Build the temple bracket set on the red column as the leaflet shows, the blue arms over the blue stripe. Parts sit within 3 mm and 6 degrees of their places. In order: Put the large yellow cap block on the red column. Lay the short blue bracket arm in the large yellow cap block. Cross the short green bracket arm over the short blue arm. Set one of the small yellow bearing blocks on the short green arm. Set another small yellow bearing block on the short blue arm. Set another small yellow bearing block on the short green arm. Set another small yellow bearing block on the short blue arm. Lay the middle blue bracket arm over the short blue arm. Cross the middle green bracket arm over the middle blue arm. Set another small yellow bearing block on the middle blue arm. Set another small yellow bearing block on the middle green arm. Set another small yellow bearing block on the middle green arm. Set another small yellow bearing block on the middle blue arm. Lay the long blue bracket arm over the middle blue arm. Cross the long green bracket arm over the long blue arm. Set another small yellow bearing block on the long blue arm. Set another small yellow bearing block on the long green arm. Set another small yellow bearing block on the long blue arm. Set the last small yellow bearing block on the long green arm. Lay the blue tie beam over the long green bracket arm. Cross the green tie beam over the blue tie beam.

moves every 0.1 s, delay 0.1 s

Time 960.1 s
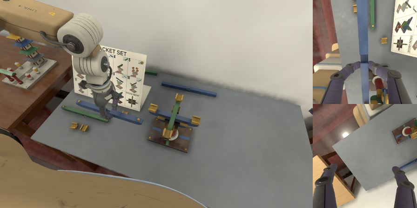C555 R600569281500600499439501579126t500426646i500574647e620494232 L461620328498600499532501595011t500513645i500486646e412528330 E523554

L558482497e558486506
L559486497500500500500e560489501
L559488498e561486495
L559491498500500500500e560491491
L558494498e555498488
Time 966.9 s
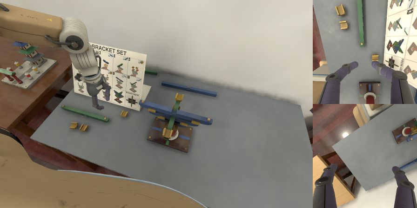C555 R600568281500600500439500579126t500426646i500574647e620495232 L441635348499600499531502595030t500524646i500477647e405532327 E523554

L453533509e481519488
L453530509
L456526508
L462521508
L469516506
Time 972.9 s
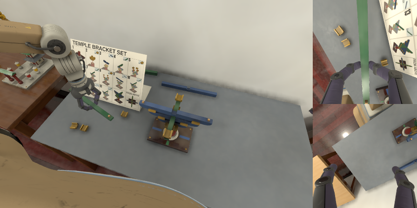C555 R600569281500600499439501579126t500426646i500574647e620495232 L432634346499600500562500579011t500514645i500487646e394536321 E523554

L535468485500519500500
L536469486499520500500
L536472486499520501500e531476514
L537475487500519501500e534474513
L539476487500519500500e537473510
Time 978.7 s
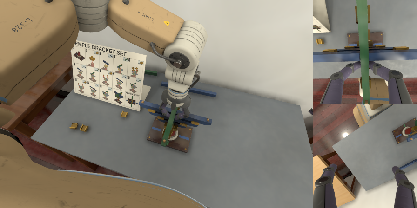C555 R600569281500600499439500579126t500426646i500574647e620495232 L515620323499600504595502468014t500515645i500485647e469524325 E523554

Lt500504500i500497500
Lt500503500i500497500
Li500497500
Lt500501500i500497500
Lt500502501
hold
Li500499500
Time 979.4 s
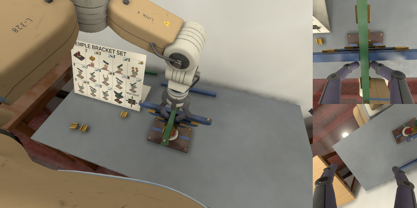C555 R600569281500600499439500579126t500426646i500574647e620495232 L515621323499600504595502468026t500521646i500479647e469524325 E523554

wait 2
L498495499e502496498
L498491499e500491498
L497484499e499489498
L494479500t500506500i500494500
L481478501499500500500t500508500i500492500
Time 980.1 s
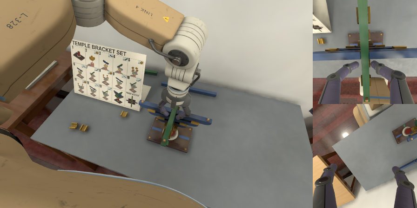C555 R600569281500600499439500579126t500426646i500574647e619495232 L515617323499600504595502468026t500522646i500479647e468521325 E523554

L466482502499498500500
L453486503500492500500
L446492503500486500500i500499500
L443499503499482501500
L443505502499479501500
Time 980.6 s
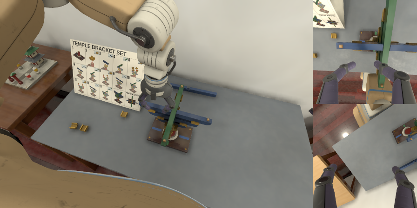C555 R600569281500600499439500579126t500426646i500574647e620495232 L497609324499600504598502478042t500529646i500471647e450515330 E523554

L444511503499477500500
L446516503499476500500e452512501
L448520504499475500500
L451522504500475500500
L453523505500474500500
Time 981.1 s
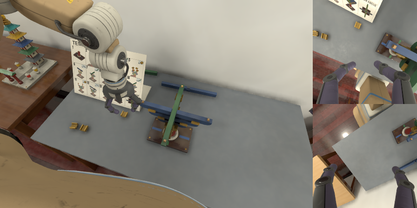C555 R600569281500600499439500579126t500426646i500574647e620495232 L469616326499600501598501520042t500529646i500471647e424520331 E523554

L454524505500474500500
L455524505500474500500
L454525505500474500500
L454525507500474500500e462522480
L455525507501474500500e465520477
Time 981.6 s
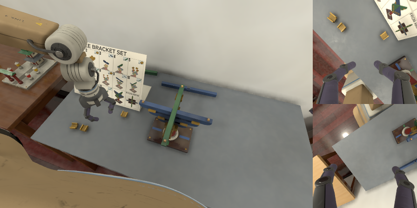C555 R600569281500600499439500579126t500426646i500574647e620495232 L442631330499600500575501566042t500530646i500471647e396533322 E523554

L455524507501474500500e469519476
L453524507501475500500
L453524508501476500500
L452525508500476500500
L452524508501478500500
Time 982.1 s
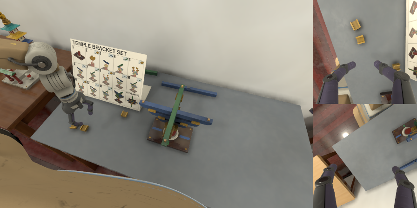C555 R600569281500600499439500579126t500426646i500574647e620495232 L421643334499600500542501591042t500530646i500471647e384540312 E523554

L455522508501481500500
L462519507501485500500
L469515505501489500500
L481509503501493500500
L490504501501496500500
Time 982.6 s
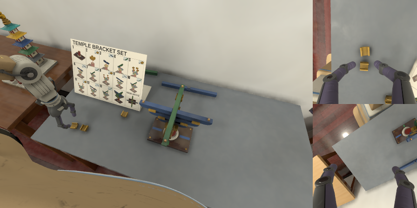C555 R601569281500600499439501579126t500426646i500574647e620495232 L399655338500600499511501599042t500530646i500471647e380543307 E523554

L496501500
L499499499
hold
hold
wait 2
L502498499
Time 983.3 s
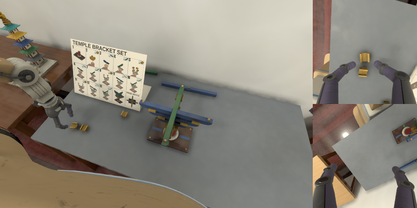C555 R601569281500600499439501579126t500426646i500574647e620495232 L396657339500600500508500600042t500530646i500471647e380544307 E523554

L503498498
hold
hold
L501502499
L501507499
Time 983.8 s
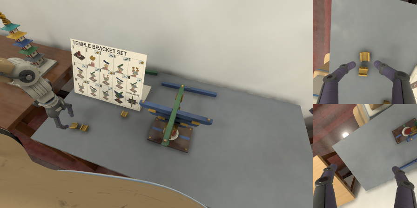C555 R601569281500600499439501579126t500426646i500574647e620495232 L396657339500600500508500600042t500530646i500471647e380544307 E523554

L500514498
L500517498
L501517499
L501515499
L501513499
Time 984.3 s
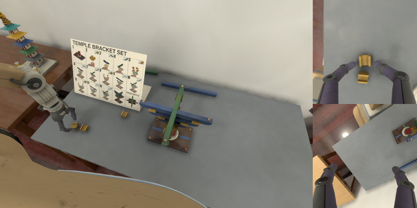C555 R601569281500600499439501579126t500426646i500574647e620495232 L396665339500600500508500600042t500530646i500471647e383548310 E523554

L501509499t500495500i500505500
L500505499
Lt500495500i500505500
L500500499t500495500i500505500
Lt500495500i500505500
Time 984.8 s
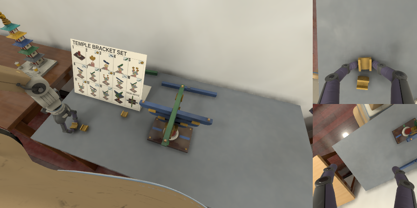C555 R601569281500600499439501579126t500426646i500574647e620495232 L396669339500600500508500600032t500524646i500476647e386551312 E523554

Lt500495500i500505500
Lt500498499i500503499
Lt500495498i500509497
Lt500491496i500515494
Lt500489496i500516494
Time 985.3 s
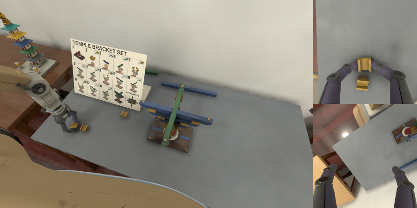C555 R601569281500600499439501579126t500426646i500574647e620495232 L396670339500600500508500600026t500521646i500479646e386551312 E523554

L501497499i500516494
L501496499i500516495
L500494499
L500490499
L501482499
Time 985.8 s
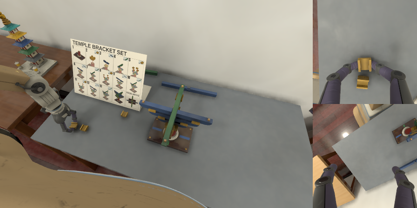C555 R601569281500600499439501579126t500426646i500574647e620495232 L396668339500600500508500600025t500521645i500479646e385551311 E523554

L503475498
L514471499
L528470499
L541468499499502500500
L549467499499503500500
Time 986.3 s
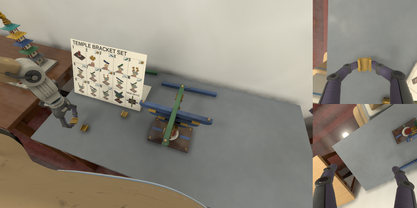C555 R601569281500600499439501579126t500426646i500574647e620495232 L404655339500600500508500600025t500521645i500479646e382545309 E523554

L553466500500504500500
L554464500500504500500
L552464500499505500500
L552463500499506500500
L552462500500506500500e533483526
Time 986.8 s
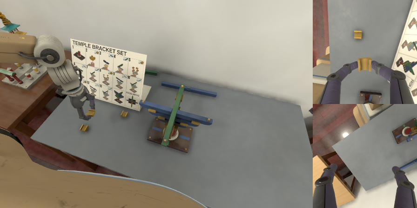C555 R600569281500600499439501579126t500426646i500574647e620495232 L431637339500600500516500599025t500521645i500479646e389541316 E523554

L551461501500505500500e537479524
L550460501499505500500e539473523
L551459500499506500500e545466520
L550461500499506500500e547462515
L551462499500505500500e549465510
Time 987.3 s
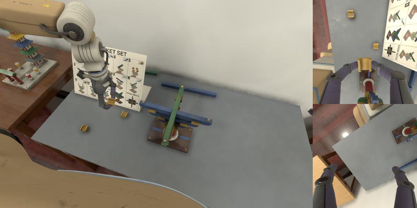C555 R600570281500600499439501579126t500426646i500574647e620495232 L458618340500600500526500596025t500521645i500479646e408529328 E523554

L552472497500504500500e549476507
L553482495500503499500
L547492495500502499500
L536500494
L521505496
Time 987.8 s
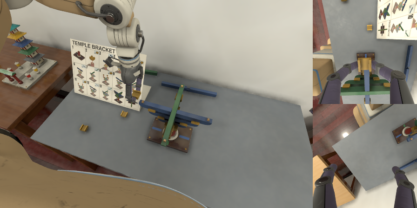C555 R600569281500600499439500579126t500426646i500574647e619495232 L484608338500600500532500595025t500521645i500479646e435517332 E523554

L509507498
L501506499
L499504499
L498502499
hold
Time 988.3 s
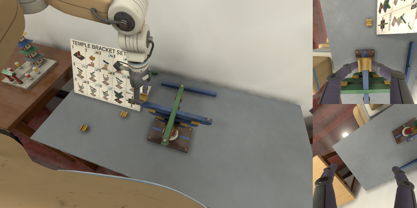C555 R600569281500600499439500579126t500426646i500574647e620495232 L487611338500600500532500595025t500521645i500479646e438519332 E523554

L499499499
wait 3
L498499499
hold
L498499499
hold
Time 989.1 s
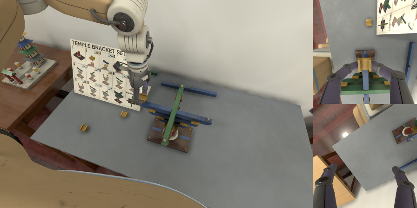C555 R600569281500600499439500579126t500426646i500574647e620495232 L487611338500600500532500595025t500521645i500479646e438519332 E523554

hold
L499499499
L499500499
L499502499499500501500
L500503499
L500503500
L499503499
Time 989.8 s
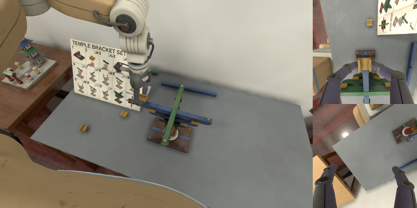C555 R600569281500600499439500579126t500426646i500574647e620495232 L487612338499600499532501595025t500521645i500479646e439520332 E523554

L499504499
L499504499500501500500
L500503499
L500501499
L500500499
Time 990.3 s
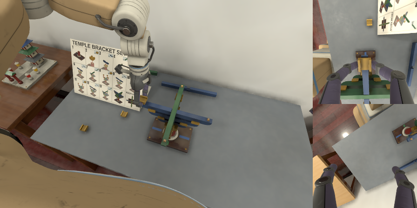C555 R600569281500600499439500579126t500426646i500574647e620495232 L487615338499600499532501595025t500521645i500479646e439522333 E523554

hold
L499499499
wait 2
Lt500495499i500508498
Lt500500501i500501500
Lt500502500i500498500
Lt500504500i500496500
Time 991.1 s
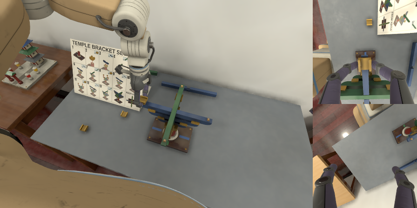C555 R600569281500600499439500579126t500426646i500574647e620495232 L487615338499600499532501595027t500522646i500479647e439522333 E523554

Lt500505499i500495500
Lt500505500i500495500
Lt500503500i500497500
hold
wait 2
L499495499
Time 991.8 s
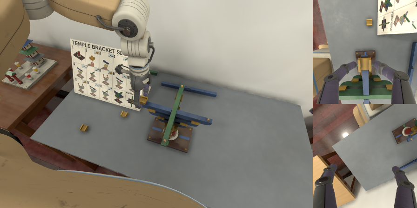C555 R600569281500600499439500579126t500426646i500574647e620495232 L487615338499600499532501595038t500528646i500473647e439522333 E523554

L499491499
L499485499
L496481499500499500500t500502500i500498500
L484483503500494500500e488483496
L470487506500489500500e478483495
